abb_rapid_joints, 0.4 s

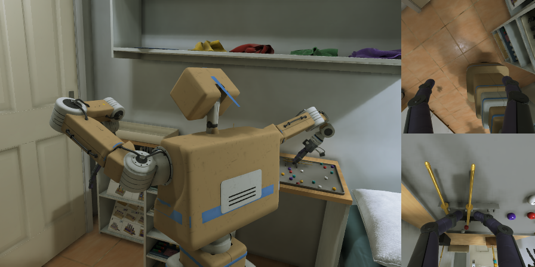R joints 43 116 -78 50 -66 75 -81, 125 -714 25, 49 28 -83, -50 87 0, 20, tips 0 -18 146, 0 18 146. L joints 126 27 -105 102 -84 25 -107, 408 217 32, 0 0 -100, 0 -100 0, 126, tips 0 75 146, 0 -74 147. Torso joints 283. Base. Camera -607 621 521, 73 -64 -25, -65 -76 5
T_ROB_R: MoveAbsJ [42.8,115.8,-78.5,49.5,-65.6,75.4,-81.0], vmax, fine, tool0;
T_ROB_R: g_MoveTo 19.9;
T_ROB_R: Set_thumb [0.0,-18.3,146.0];
T_ROB_R: Set_index [0.0,18.2,146.2];
T_ROB_L: MoveAbsJ [126.1,27.0,-104.6,102.0,-83.8,24.9,-107.0], vmax, fine, tool0;
T_ROB_L: g_MoveTo 126.1;
T_ROB_L: Set_thumb [0.0,74.6,146.0];
T_ROB_L: Set_index [0.0,-74.0,146.6];
Set_torso [283.0];
Set_base [0.0,0.0,0.0];

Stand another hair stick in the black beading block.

T_ROB_R: MoveAbsJ [42.8,115.9,-78.4,49.6,-65.6,75.3,-81.0], vmax, fine, tool0;
T_ROB_R: g_MoveTo 5.0;
T_ROB_R: Set_thumb [0.0,-9.3,146.0];
T_ROB_R: Set_index [0.0,11.3,146.3];
Set_base [0.0,0.1,0.0];
